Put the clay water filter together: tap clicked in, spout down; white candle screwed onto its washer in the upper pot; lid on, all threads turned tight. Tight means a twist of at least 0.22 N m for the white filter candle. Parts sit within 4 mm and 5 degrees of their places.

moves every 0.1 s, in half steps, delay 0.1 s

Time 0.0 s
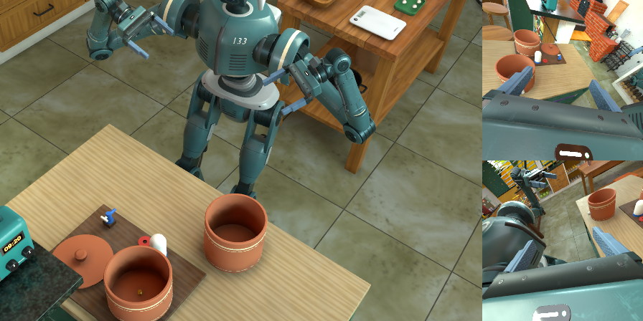C548 R457794625580532450442521421110e395844680 L543793568416539463456490589110e620839590

hold
R500494500 L500494500
R500480500e499480499 L500480500e500480500
R500464500e500464500 L500464500e500464500
R500454500e500454500 L500454500e500454500
R500456500e500456500 L500456500e500456500
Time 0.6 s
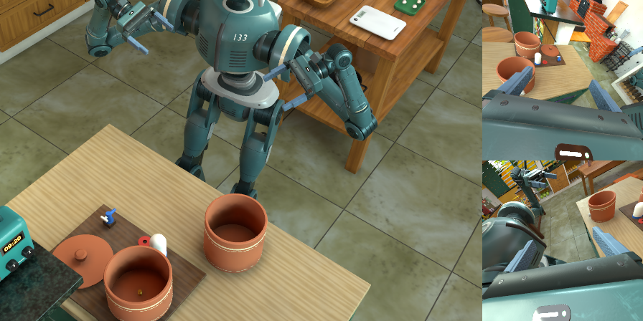C548 R457787625580532450442521421110e395837680 L543786568416539463456490589110e621832590

R500466500e503466503 L500466500e497468503
R500482500e503482503 L500482500e496484501
hold
hold
hold
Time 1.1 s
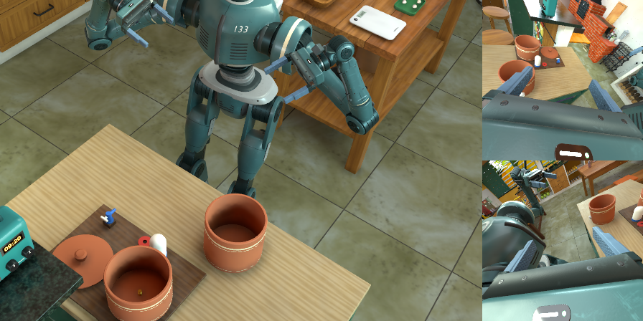C548 R457783625580533450442521421110e395832680 L543781568416539463456490589110e620828590

hold
R500500500
B507500494
B522498482
B538497470
B548495462
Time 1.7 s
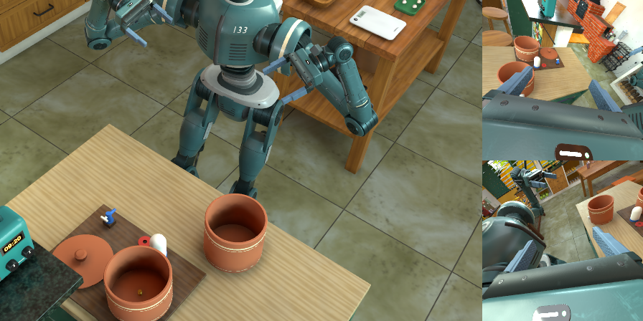C548 R454782623579533447440520423110e392832679 L538781564415539465459490591110e612828578

B547496462
B539496468
B522498481
hold
hold
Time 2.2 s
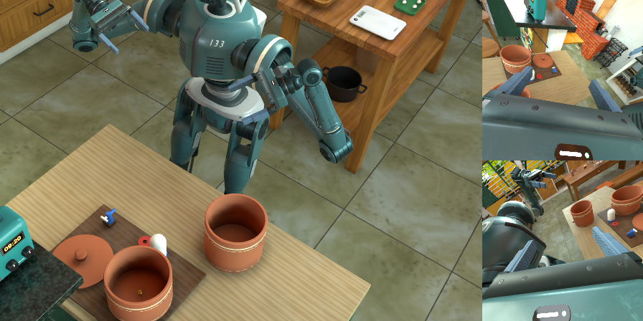C548 R437783613573532440432521430110e384832677 L514781545412540475468490594110e594828557

hold
hold
hold
hold
hold
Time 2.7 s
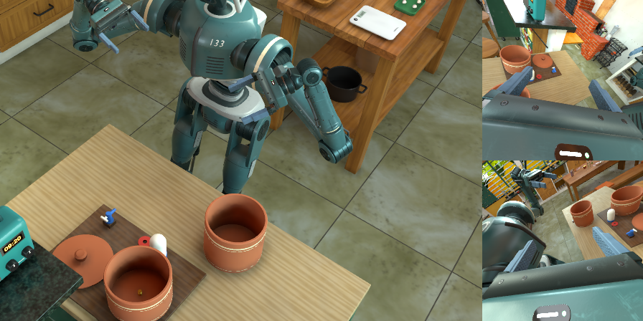C548 R438783614573532440432521430110e384832678 L515781546412539474468490594110e595828557

hold
hold
hold
L499500499501500501500
L496500496504500502500
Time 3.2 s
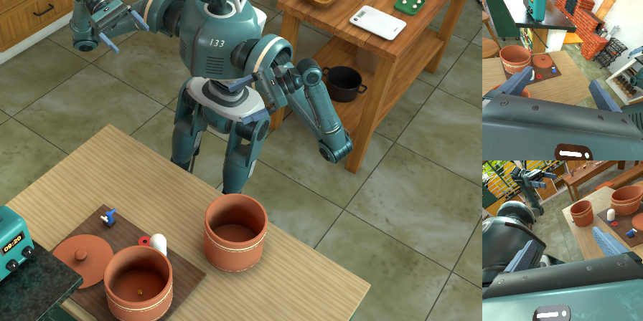C548 R438783614573532440432521430110e384832678 L515781546412539474468490594110e595828557

L493500493508502503500e493504495
L491502490511502503500e488508492
L487502485513502505500e483510491
L484504482517502506500e482510492
L480504481520502507500e479512489
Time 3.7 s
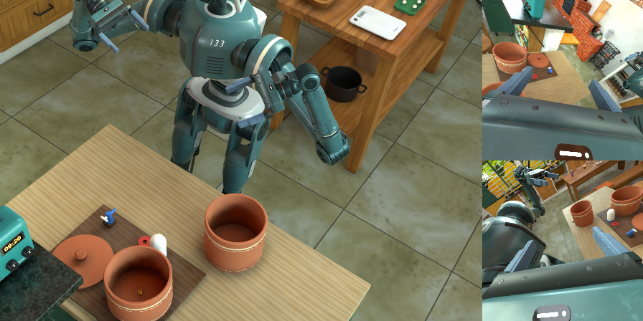C548 R438783614573533440432521430110e384832678 L512782543410538480471479593110e592830556

L474506478522504507500e475512487
L467508476522504507500e471512486
L463512474527504506500e470514484
L457514474529504506500e465514483
L449518473531506504500e461512481
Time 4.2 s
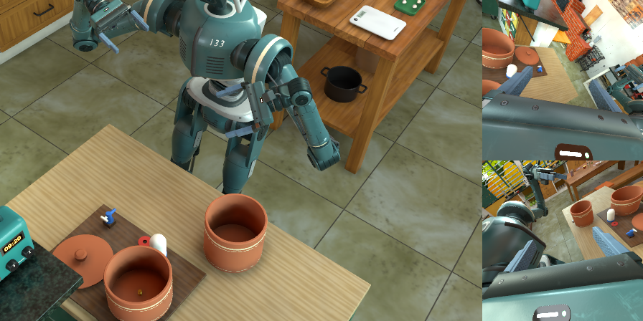C548 R438783614573533440432521430110e384832678 L505784537407536490475459588110e586832552

L440522476530506503500e456510481
L432526478530506500500e453510481
L424530482533508497500e450506478
L418536488533508494500e447504478
L413540493530508492500
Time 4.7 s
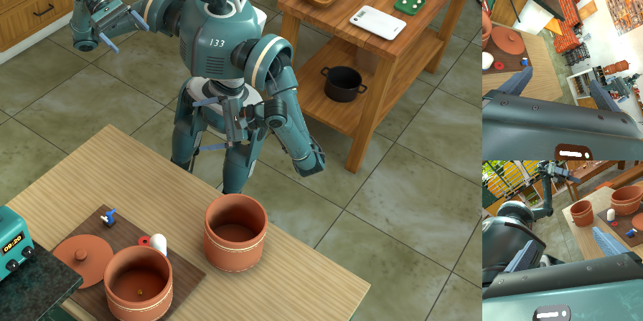C548 R438783614573533440432521430110e384832678 L487791531407537507480435574110e574835547

L408544500527508489500
L401550507526506484500
L397554515526506481500e440490479
L398558522521506478500e441484480
L401566528518506475500e439480480
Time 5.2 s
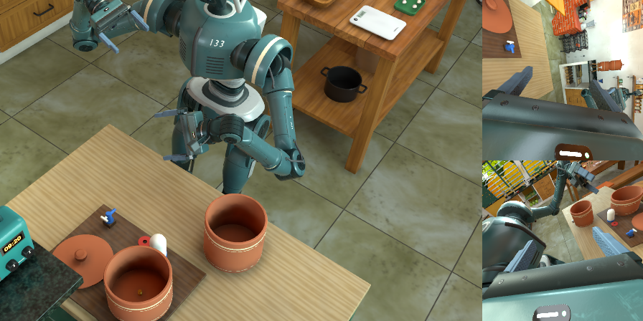C548 R438783614573533440432521430110e384832678 L459806534415547525473422556110e555833540

L405570532513504472500e439478483
L411576535508504471500e440476484
L416580536504502469500e438470486
L426584535499500469500e441470489
L436584531494498470500e444466492
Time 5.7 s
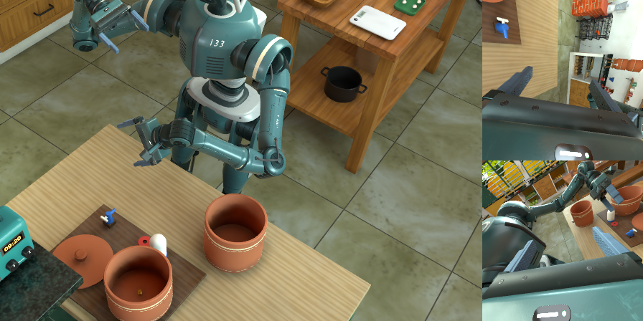C548 R438783614573533440432521430110e384832678 L438824541429564531456426552110e542828536

L446586524490498468500e445464493
L457584515487496468500e449462495
L466582507484494471500e451462496
L475578496480494472500e455460498
L484572488477492475500e459460499
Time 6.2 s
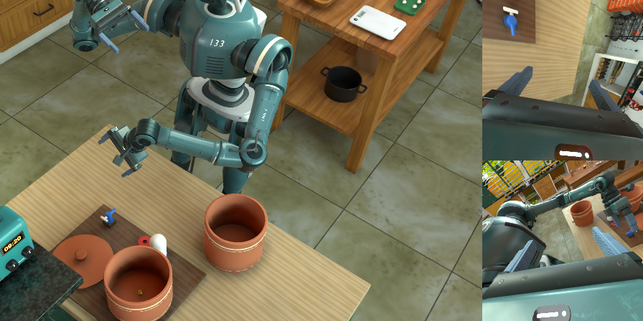C548 R438783614573533440432521430110e384832678 L425848545451585519435450557110e526816535

L490564480476492476500e462464502
L494558470474492478500e463464504
L499550463474492480500e466464504
L502540458477492483500e471464504
L505532458477492486500e477470505
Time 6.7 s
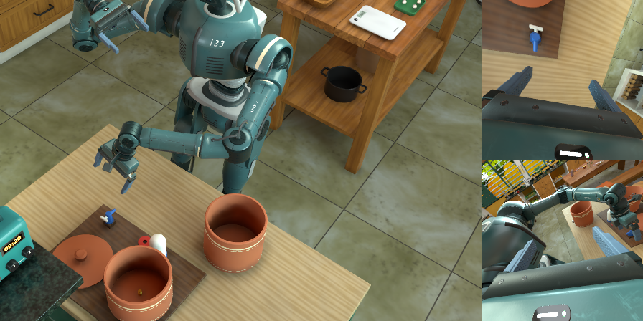C548 R438783614573532440432521430110e384832678 L424863537468595496424477561110e516807535

L506524456478494488500e480472505
L506518459479494489500e483474505
L506512459481494491500e486476505
L504508466483496494500e486484505
L504504472487496495500e490488504
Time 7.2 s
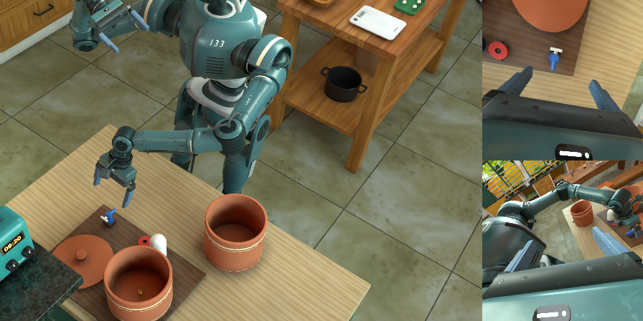C548 R438783614573532440432521430110e384832678 L426867527478595478419495559110e512801537

L504504478490496495500e490488504
L504502486492498497500
L500500494
hold
hold
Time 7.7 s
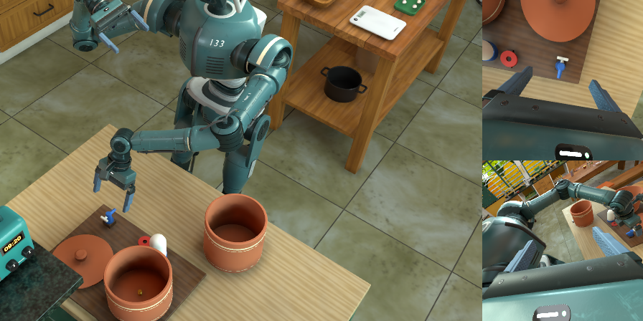C548 R438783614573532440432521430110e384832678 L426867523480594472418500558110e510799537

hold
L498520491500500500460
L495542483501500501460
L492560480503500500460
L491562478500500500460
L490556483500500500460
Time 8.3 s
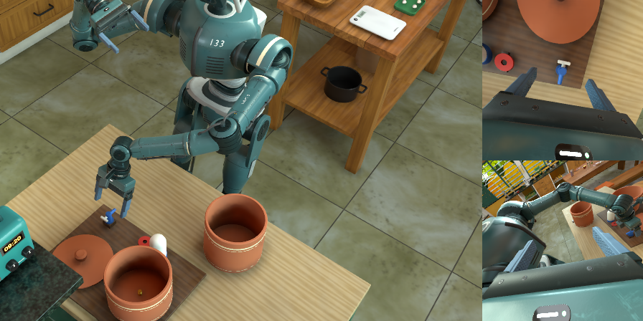C548 R438783614573533440432521430110e384832678 L425875520480594473418500558090e509804538

L491544487
L493524493
L497510497
hold
hold
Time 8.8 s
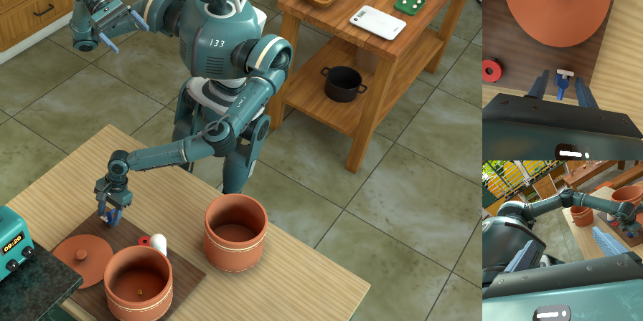C548 R438783614573533440432521430110e384832678 L424884517480594473418500558050e505809541

L500500500500500500460
L501500499500500500460
L501498499500500500460
L500498500500500500460
hold
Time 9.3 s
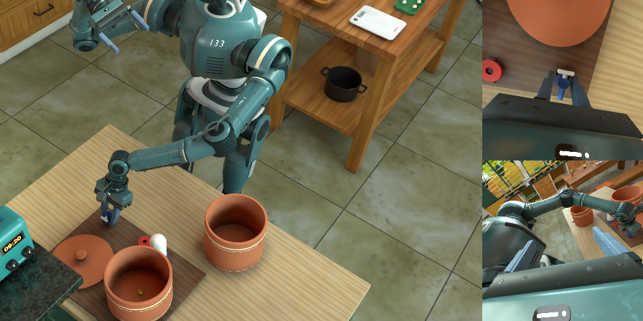C548 R438783614573533440432521430110e384832678 L424884517480594473418500558023e506809541

hold
hold
hold
R499502499 L500500500
R494512484503502503500 L500488500
R487526468505506506500 L500474500
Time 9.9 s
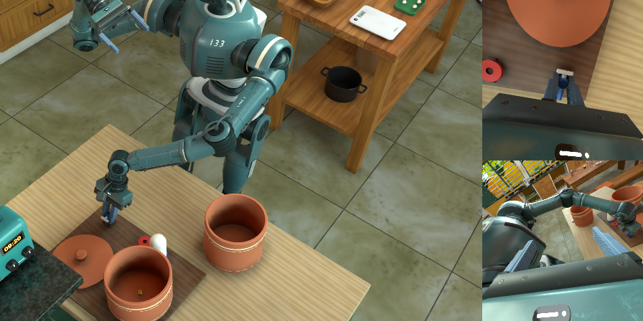C548 R438784613572533439432521430110e384832678 L424883517480594473419500558017e506809541

R478544447508510509500 L504462499499502501500
R469560428511514512500 L511454498
R462572413512516516500 L523450495496506504500
R460576409513518518500 L537446490494508508500
R459578407513518518500e503506465 L553442490491512511500
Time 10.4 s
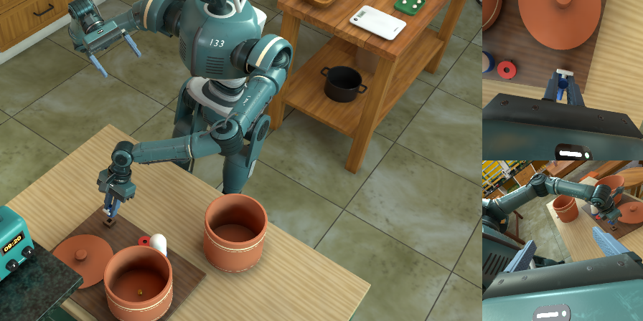C548 R431797596562545436423519439110e384832676 L427873517477593471420499561017e511804538

R459578407513518518500 L563438489490514512500
R458578406513520518500 L567438488487514512500
R458578406513520518500 L571438486487514512500
R459578407513520518500 L571440486487514512500e607468487
R459578407513518518500 L571440486487514512500e604468495
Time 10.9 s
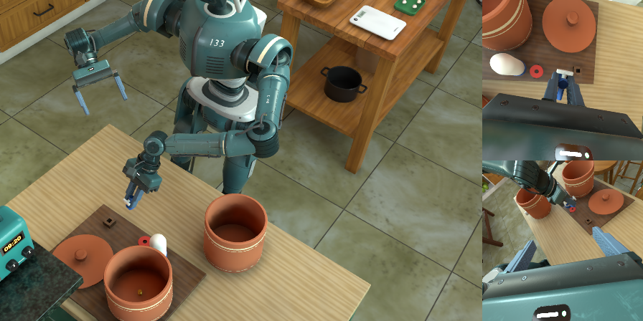C548 R420818572543561434412513454110e385833665 L444857514463586465428498570017e535795530

R456576407513518518500 L571440486487514512500
R458574409512518516500 L570444488487514512500
R460570415512518516500 L561448487488512511500
R465564423511516515500 L553456490490510509500
R473548441508514512500 L537470493493506507500
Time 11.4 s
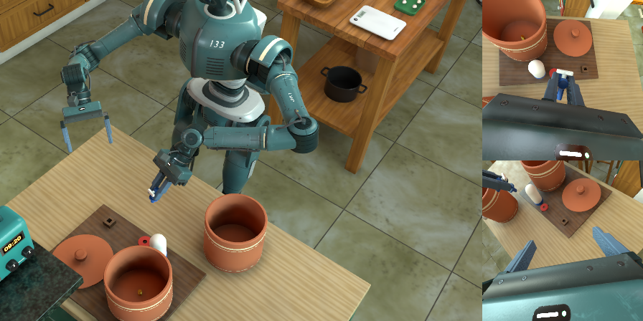C548 R410837548524573436405504469110e389834650 L462842511450577460437500578017e562790531

R482534459507510507500 L526480496496504504500
R491514481 L511490498
R496504493 L504496499
R499500499
hold
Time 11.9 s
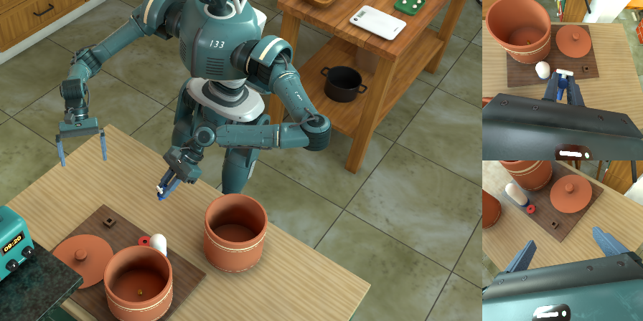C548 R407843541517577438403501474110e391833643 L466838510447574459439500580017e570789533

B500500501
B500504510
B500510527
B501516545
B501521558
L501500499 B501524564
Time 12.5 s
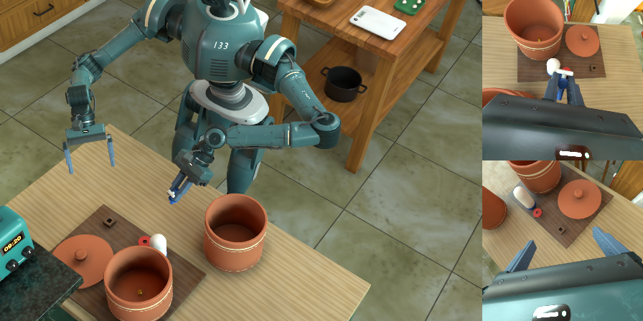C548 R421843530522576440406501466110e397833626 L483838504451575455432500574017e588789538

B501523563
B501520555
B501514541
B501508522
B501504512
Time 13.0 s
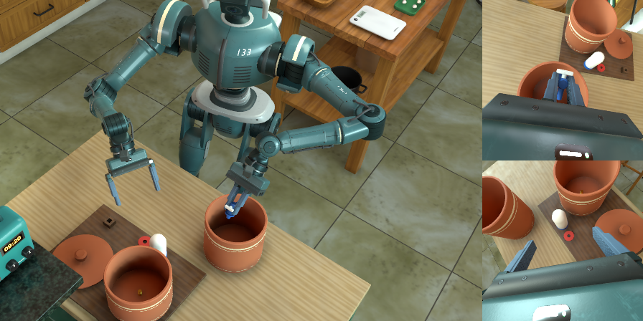C548 R453843510533577445414500449110e410833604 L518838497460574447420500560017e612789547

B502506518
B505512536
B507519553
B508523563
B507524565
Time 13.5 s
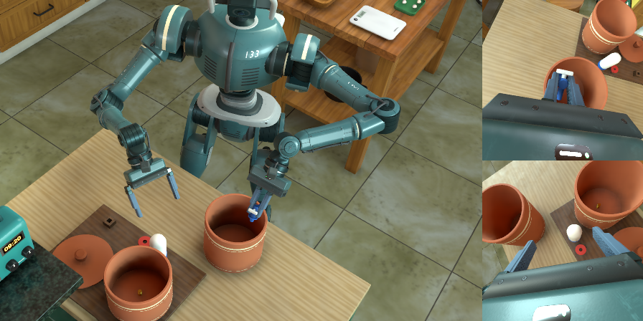C548 R470843501539576448420501440110e418833590 L537838494466575443414501551017e625789554

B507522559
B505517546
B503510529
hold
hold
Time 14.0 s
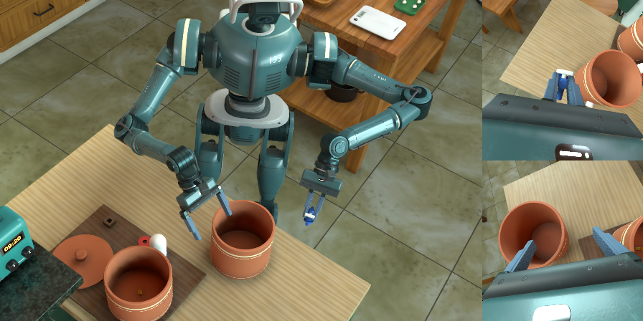C548 R507843489547577457432500426110e439833566 L574838494477574437406500534017e648789570

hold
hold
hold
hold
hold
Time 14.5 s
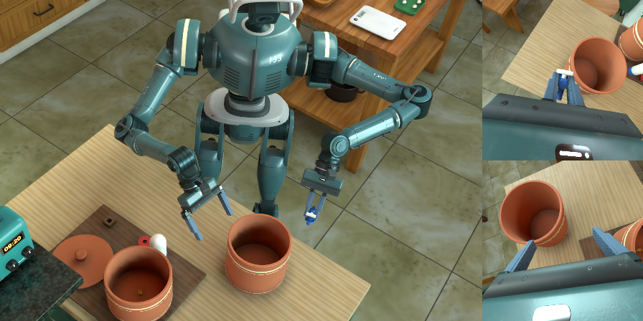C548 R507843489548577457432500426110e439833566 L573838495477575437406500534017e648789570

R504502496500500500460 L497516511494506503500
R510506491500500500460 L493536525490512507500
R518508484500500500460 L488558540484518509500
R519508480500500500460 L485568549481522512500
R521510478500502500460 L486566547480520513500
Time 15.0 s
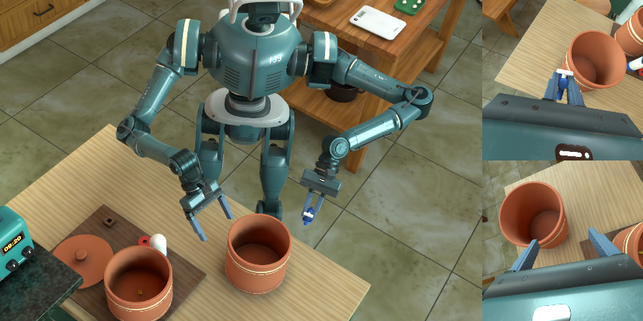C548 R508844487548577457432501426091e441833565 L572845499470569434409500541017e651794574

R519510480 L488550538481516512500
R519512480 L489542532483514510500
R515510484 L485532525485510511500e510556532
R512506489 L485520516488508508500e505572536
R508504490 L497512508491502505500e504576543
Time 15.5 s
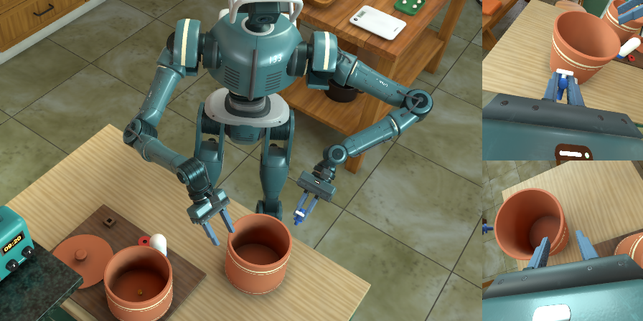C548 R514847482547577457432501427051e446833562 L568858509454554430416499554017e656807583

R506504492 L500510506493502504500e499572544
R507504493 L497510508493502504500e492570542
R507504493 L500512506491502505500e491566546
R507504493 L503512506491500505500e489560545
R509504492 L501512507493502504500e488552540
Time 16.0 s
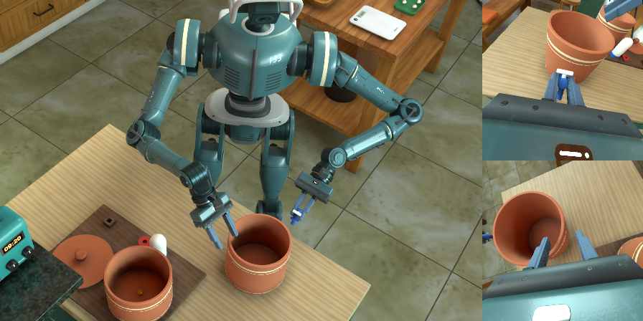C548 R516848480547577456432501427051e448832561 L567861511450547428418499557017e655825594

R509506492 L498512507493502504500e487548539
R509508489 L495516510487502509500e476564557
R512512486 L495522515481502515500e461582579
R515516484 L495528518477502516500e452584590
R518516484 L493530520474500519500e446572584
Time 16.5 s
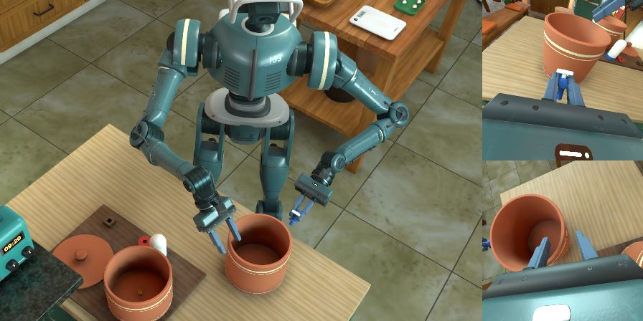C548 R518850477547577456432501427051e452832559 L566866514445536425419500559017e650841608

R516518485 L492532521471500521500e445558577
R512520486 L492530521469500523500
R510524488 L492528521468500524500
R509528492 L490528522468500524500e469526517
R507526493 L490528522468500524500e479518495
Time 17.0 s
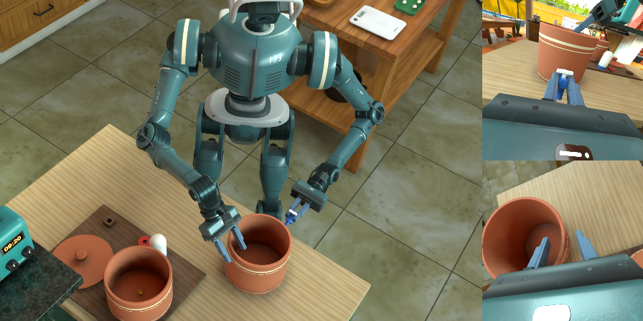C548 R522855473547577456432500427051e457832558 L563875521440501420420500560017e635856626

R507526493 L493526520469498523500e481516482
R507524493 L493524520471500521500e477518478
R504524496 L495522518476500519500e477516478
R503516497 L495514513484500512500e484512482
R501508499 L498506507493500507500
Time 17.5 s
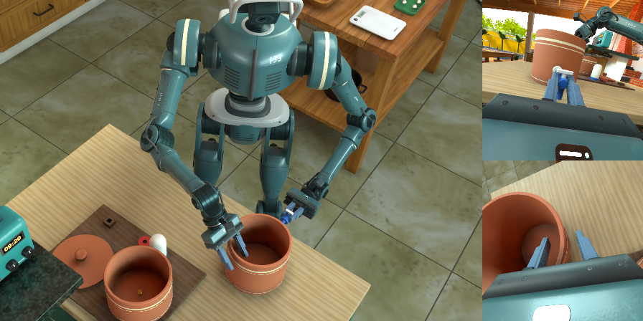C548 R524861471547577456432500427051e459834558 L562881526443472423419501559017e631860622

L501502501497500503500
R500500500 L500498500
hold
R501500499500502500460 L499500499
R506500492500502500460 L500504494
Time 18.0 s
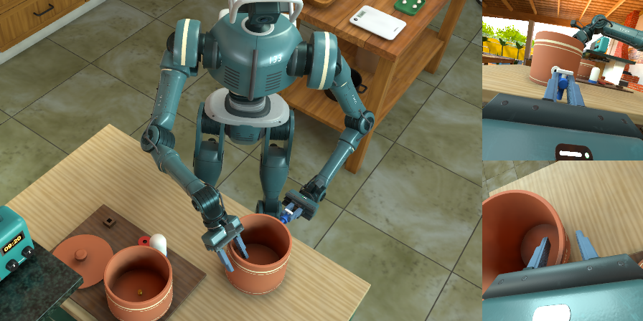C548 R524862471547576456431500427051e459834558 L561881526444467424419500559017e630861621

R515500484499500501460 L499506490500498500500e499500487
R517500480500500503460 L498508486e498500483
R514500482501500501467 L498508483501496499500e497502481
R508498490 L499508484e497502484
R503500497 L499508487e498500486
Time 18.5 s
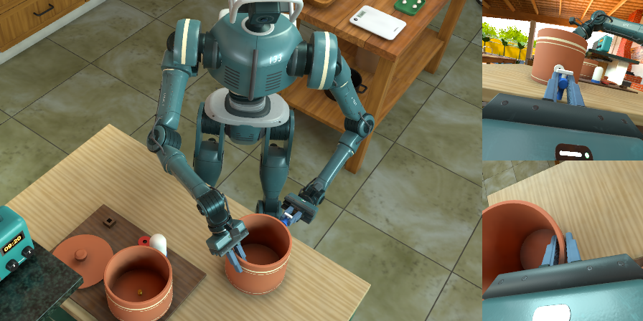C548 R527862467546577456431500428012e465831556 L561883523446468422418501557017e629861617

L499504493499498499500e501498486
L500502497e503498489
hold
hold
hold
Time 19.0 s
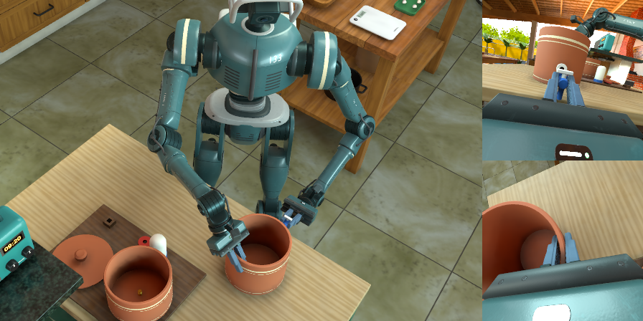C548 R527862467546577456431500428012e465831556 L561884522446468422417501556017e629861615

L499500499
L497496494
L495494491
L495492491
L493494493e505498490
L493492493501500499500e506496489
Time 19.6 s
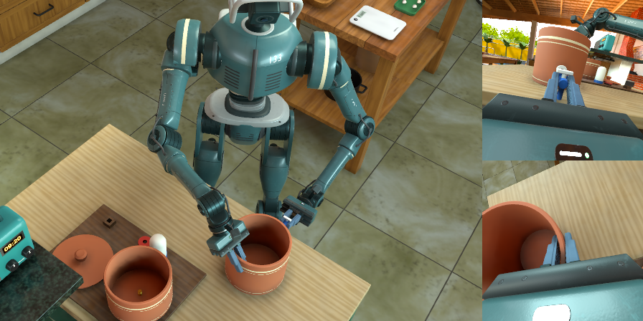C548 R527862467546577456431500428012e465831556 L560883520446468422417501556017e629861614

L495492491e503496492
L495494491e500498494
L495494491e499500493
L493494493500498500500e499500496
L495492494
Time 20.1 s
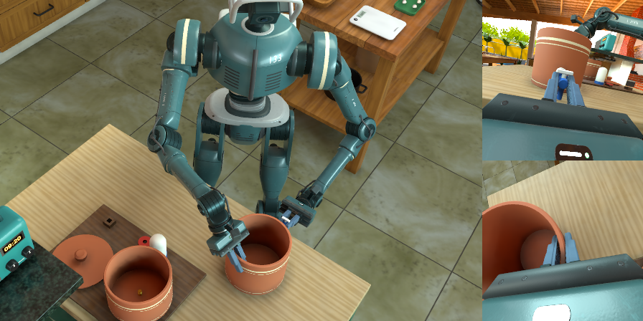C548 R527862467546577456431500428012e465831556 L559881518446469422417502556017e629861611

L496492493
L496494490
L493498490
L493500490
L493500490
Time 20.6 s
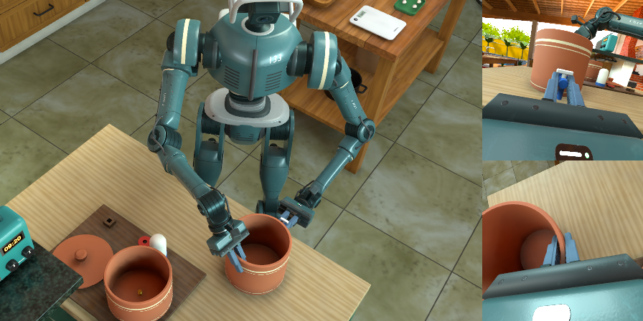C548 R527862467546577456431500428012e465831556 L557880516447469421417502556017e628861610

L493500490
L493500490
L493502490
L492502488
L493502490
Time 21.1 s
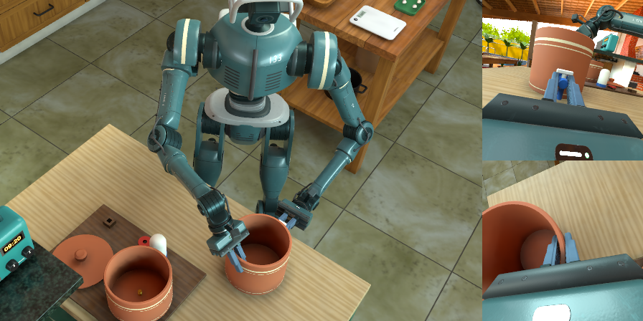C548 R527862467546577456431500428012e465831556 L555879513447468422417502556017e626862608

L493502490
L492502488
L492502488
L491502487
L490502483
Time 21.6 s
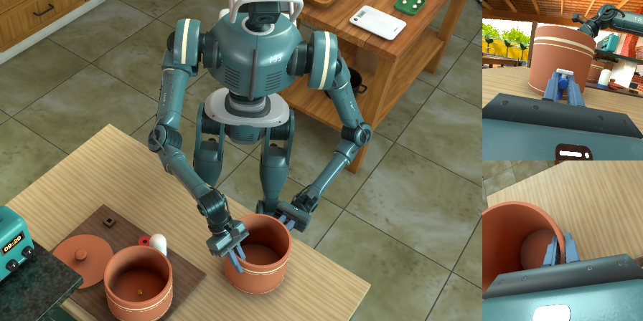C548 R526862467545577455430499428012e465831556 L554879511447468422417502556017e625862606

L488502481
R500502500500500500500 L500502500500500500500
L500502503501500499500
hold
hold
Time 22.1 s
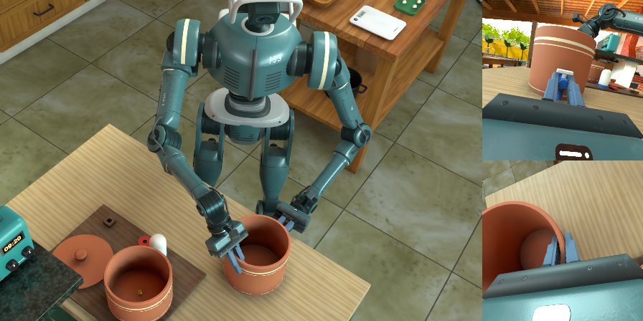C548 R526862466545577455430499428012e465830556 L554879511447468422417502556017e625862606

hold
hold
L503504506501500499500
L505504509
L507504510
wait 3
L500500500500500500500
hold
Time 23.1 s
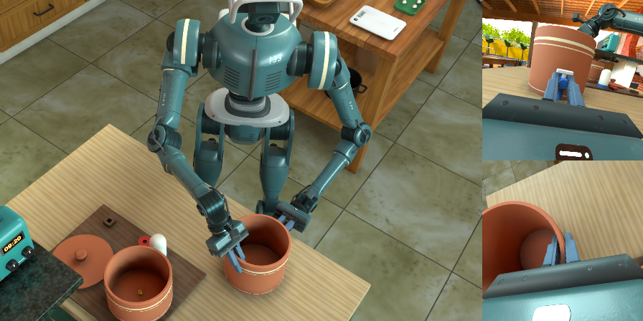C548 R526862467545577456431500428012e465831556 L554879511447468421417502555017e625862606

hold
hold
R500500497500500500529 L501500501500500500523
hold
hold
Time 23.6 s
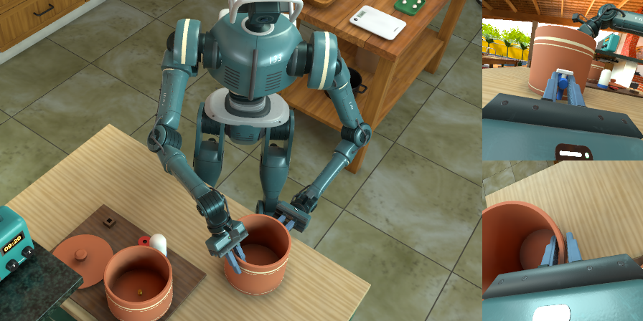C548 R526862466545577456430500428021e465831556 L554879511447468421417502555023e625862606

R500500500
hold
hold
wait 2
R497478503500500500505 L507504510501500499540
R493452504500502500500 L516510521
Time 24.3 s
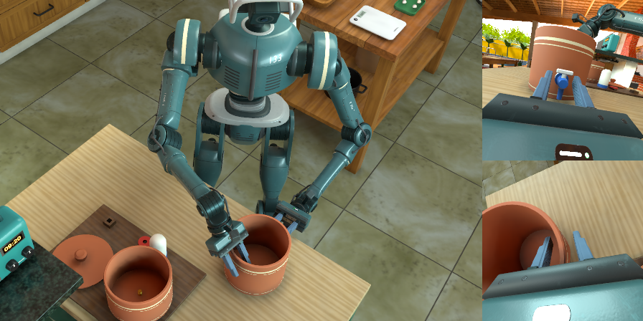C548 R526862466545577456431500428041e465830556 L554879512447468421417502555040e625862607

R481420509500504500500 L524514532
R464406514503508500500 L528516540501500499500
R423420516507522502500 L535516544507502496500
R389450520514534504500 L540512544512502492500
R366474522514540504500e428498522 L540504532521502484500
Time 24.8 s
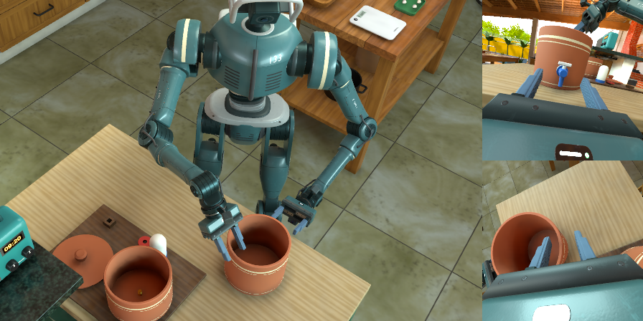C548 R518844469541578454425501434046e456825555 L560883520446472421417502556078e631859613

R362486523513542502500e429504529 L533496516528502480500
R360496524511544503500e429506535 L529490506532504476500
R360500524510544505500e433502536 L527490506532504476500
R360502524508542503500 L528488507532504476500
R360502524508542503500 L528488507531504477500
